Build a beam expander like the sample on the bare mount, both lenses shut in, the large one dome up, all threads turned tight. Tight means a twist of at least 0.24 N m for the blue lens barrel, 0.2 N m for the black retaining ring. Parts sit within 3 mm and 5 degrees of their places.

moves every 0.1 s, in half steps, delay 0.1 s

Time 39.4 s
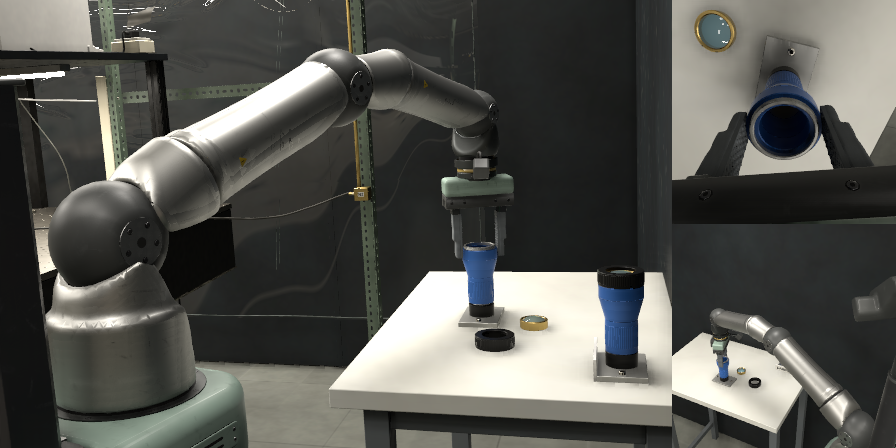C509 R554575602500600500400500508057e499501532

R501502502500608500500
R501502502499606498500
R501502502499606498500
R503502501499606498500
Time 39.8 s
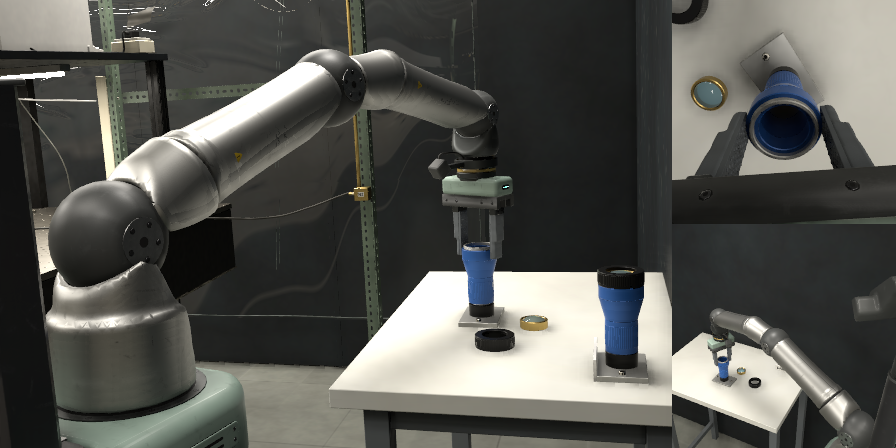C509 R554575602500600500437500578057e497501534

R503502501499606498500
R503502501499608498500
R503500501499608498500
R503500501500606500500
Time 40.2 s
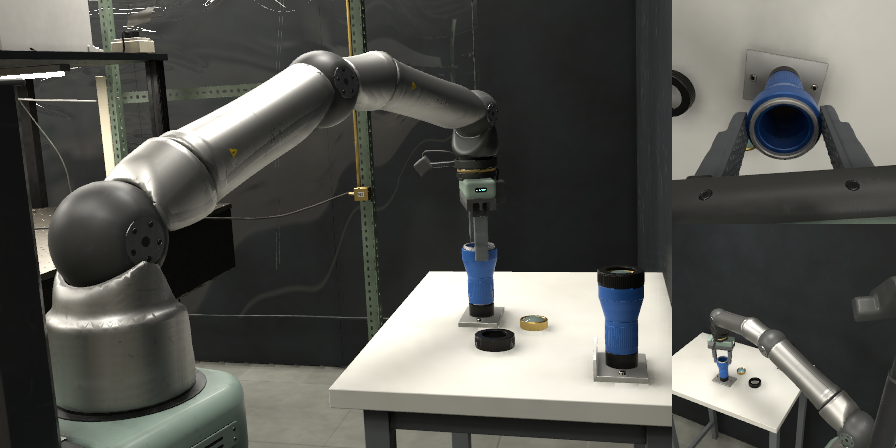C509 R554575602500600500514500599057e495502535

R503500501500606500500
R503500501499606498500
R503500501499606498500
R502500499500608500500
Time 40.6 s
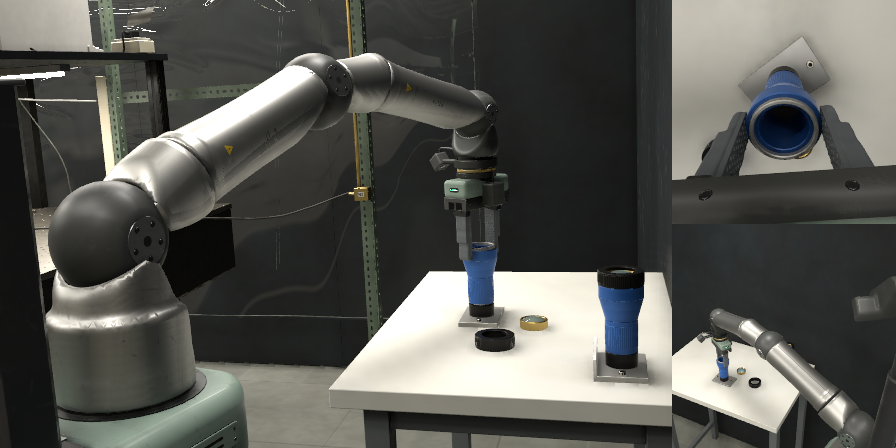C509 R554575602500600500581500558057e493502537

R502500499500608500500
R502500499500606500500
R502500499500606500500
R500500500500608500500
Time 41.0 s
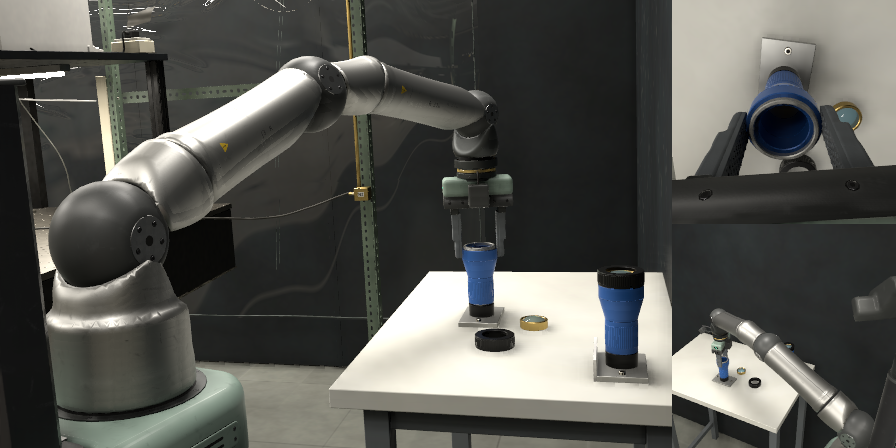C509 R554575602500600500598500481057e491503539

R500500500500584500511
R500500500500538500500
R500500500500508500500
hold
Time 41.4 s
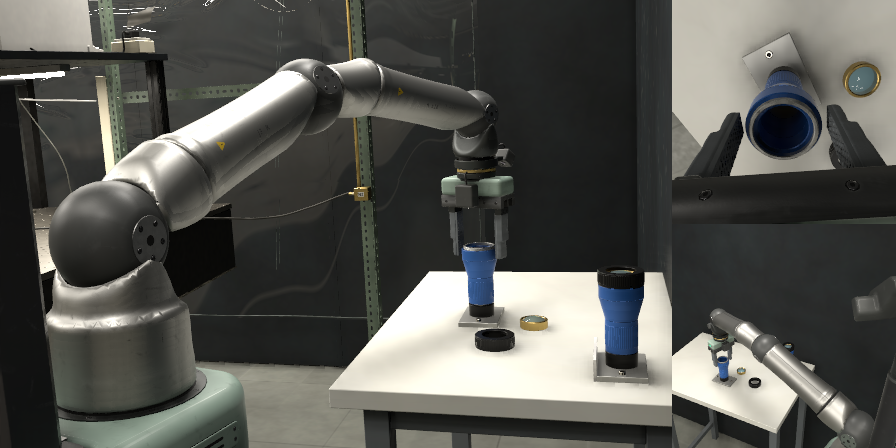C509 R554575602500600500578500438068e489504540

R500500500500476500500
R500500500500432500500
R502500499500402500500
R500500500500392500500
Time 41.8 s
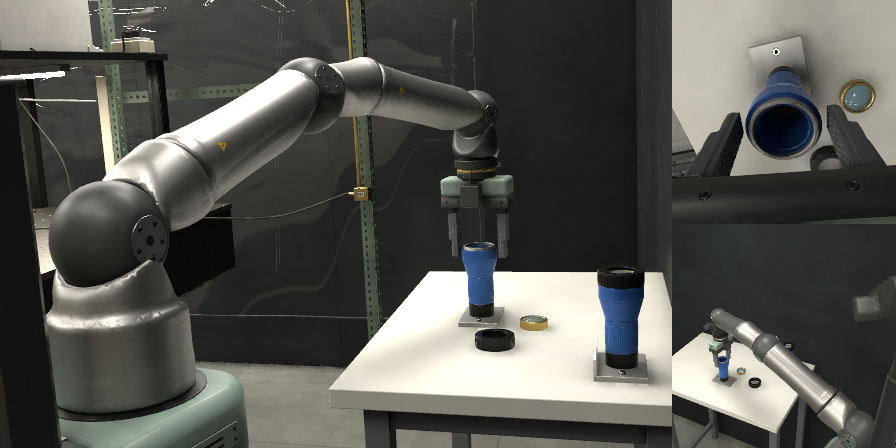C509 R554575602500600500594500467068e490503540

R498500501500390500500
R500500500500392500500
R502500499500392500500
R500500500500392500500
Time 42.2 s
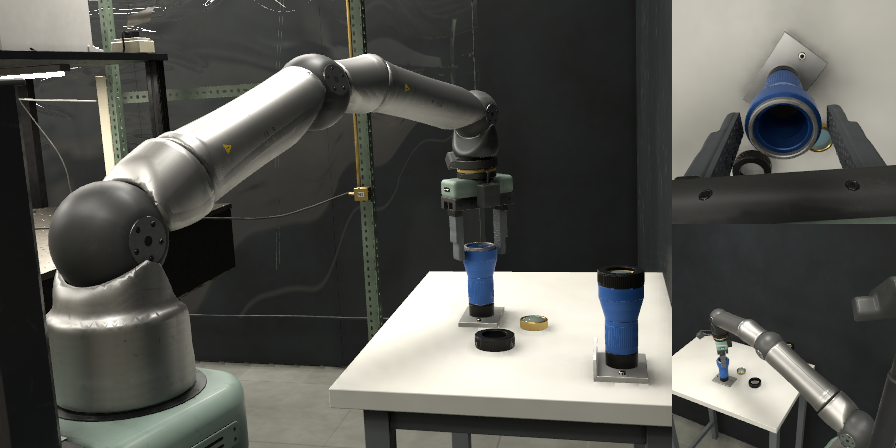C509 R554575602500600500588500547068e492502538

R500500500500392500500
R500500500500392500500
R498500501500392500500
R500500500500392500500
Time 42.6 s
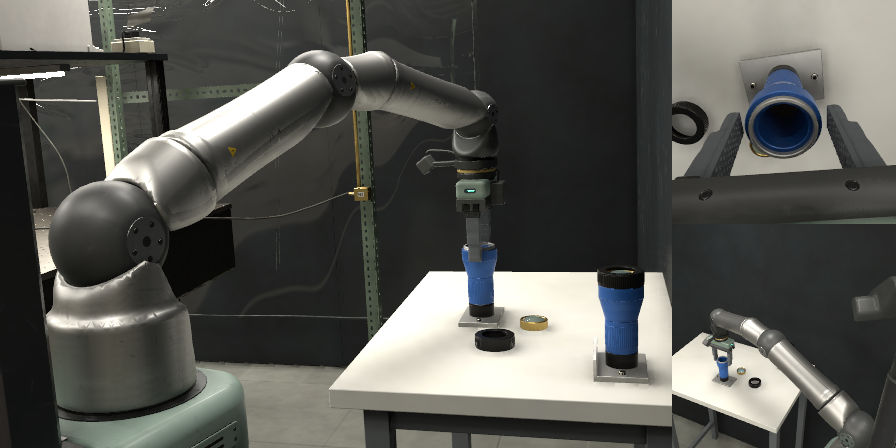C509 R554575602500600500525500597068e494501536

R500500500500392500500
R500500500500392500500
R500500500498392501500
R500500500500392500500
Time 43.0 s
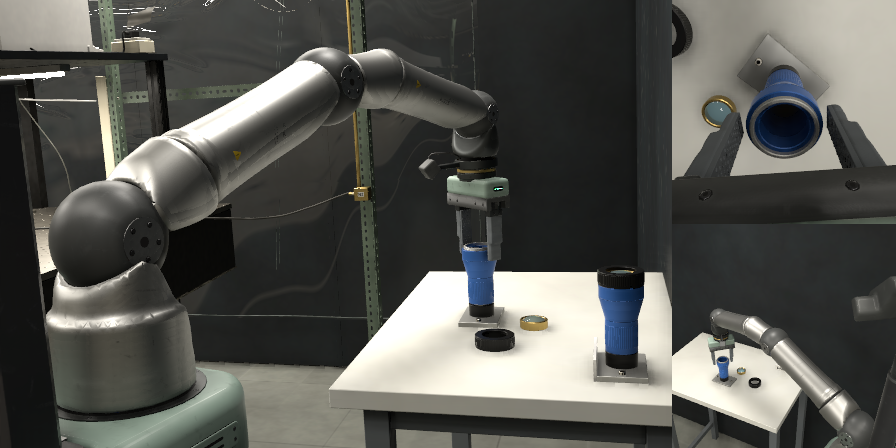C509 R554575602500600500446500584068e496501534

R500502500500392500500
R500498500500392500500
R498500501500392500500
R500500500500392500500
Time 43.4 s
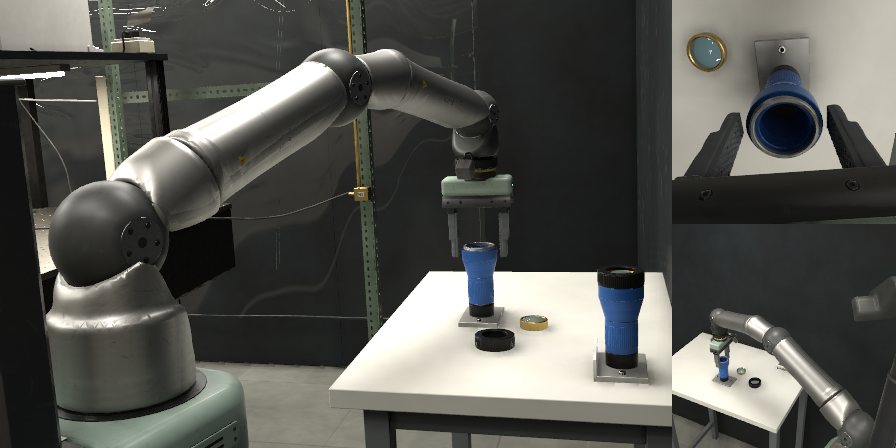C509 R554575602500600500401500517068e499501532

R500500500500392500500
R500502500500392500500
R500500500500392500500
R500500500500392500500
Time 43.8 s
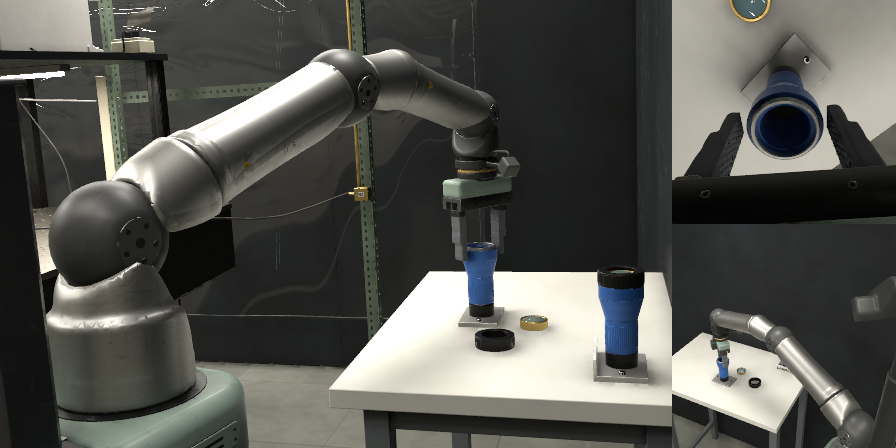C509 R554575602500600500421500439068e501501530

R500500500500392500500
R500500500500392500500
R500500500500392500500
R500500500500392500500
